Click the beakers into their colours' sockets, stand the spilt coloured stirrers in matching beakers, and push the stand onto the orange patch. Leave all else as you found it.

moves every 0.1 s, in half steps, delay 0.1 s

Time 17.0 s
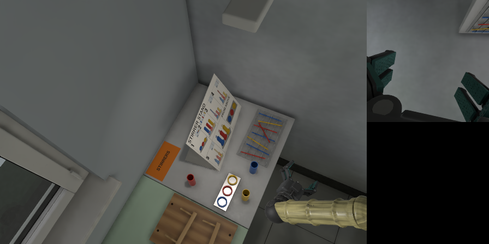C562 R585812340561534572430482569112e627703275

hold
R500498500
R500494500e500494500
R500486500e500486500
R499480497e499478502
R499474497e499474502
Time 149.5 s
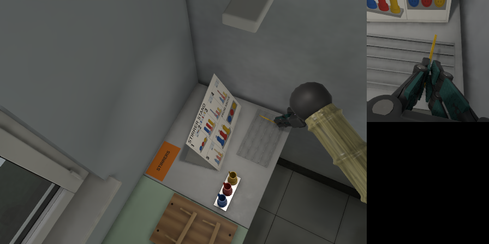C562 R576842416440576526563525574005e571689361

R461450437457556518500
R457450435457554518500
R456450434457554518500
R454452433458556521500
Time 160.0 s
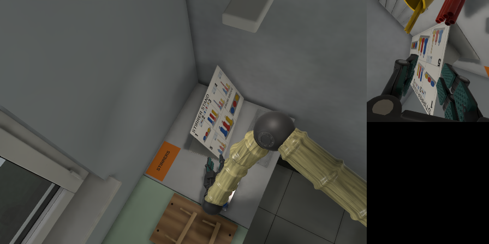C562 R500823358502546589407532485047e545691343

R589474438460444511500
R590500432462438507500
R581534427468438506500
R566566426475440505500e571534555
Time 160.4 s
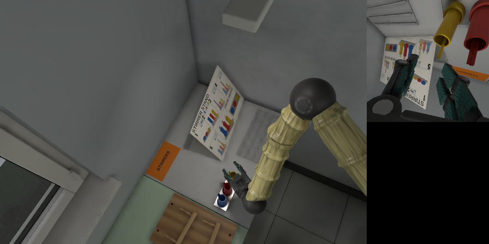C562 R517822344463565566422517440047e569680357

R547590432481448506500e539570545
R532604440484456505500e516594533
R518606448487464504500e501596523
R508598459487474502500e494590512
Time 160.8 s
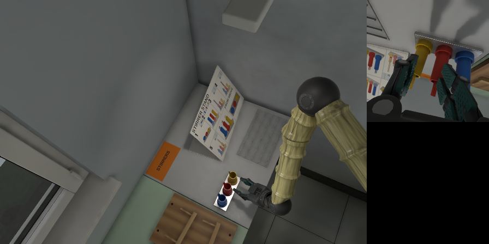C562 R524843331442570543445505417047e573697364

R501580471490482502500e494570508
R499554481493490501500
R498530490494494499500
R500514496
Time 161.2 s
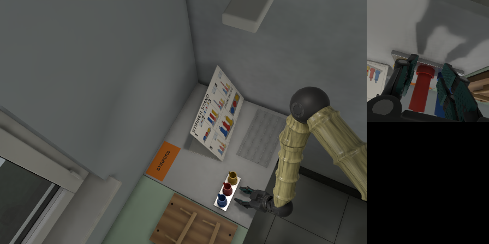C562 R524855327439572534452500412047e572708365

hold
hold
hold
R496502503
R491506504
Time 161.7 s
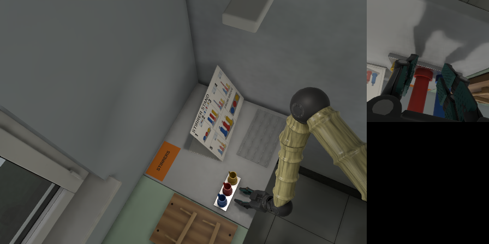C562 R524856327439572533453500412047e572709365

R479510509
R470512514500502500500
R467508516
R469504516e485498490
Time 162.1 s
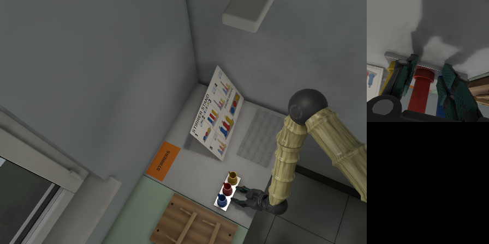C562 R518858330439572533452500412047e570710364

R474500516
R475500514
R475498514
R472500515
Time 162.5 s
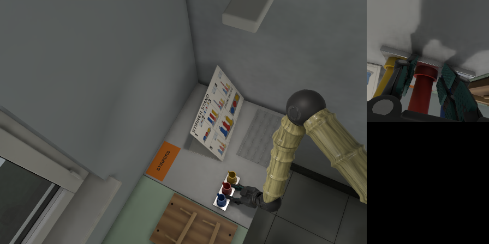C562 R513858333439572533452500412047e569708363

R467500516
R458500521e480496487
R448500527502500501500
R440500532
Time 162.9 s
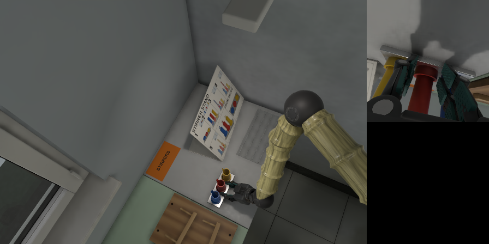C562 R506858336439572533452500412047e566707362

R438502533
R437502535e480496487
R437502535e474496482
R437502535
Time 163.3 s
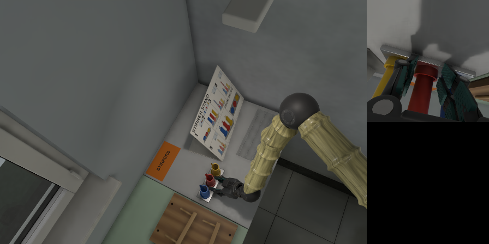C562 R493858344439572533452500412047e562706359

R438502533
R437502535
R437502535e476506485
R438500533e472504481
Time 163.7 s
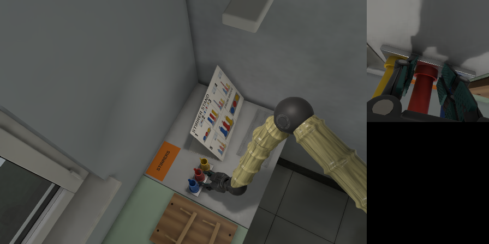C562 R478858352439572533452500412047e556706355

R436500532
R435500534
R437500535
R437500535
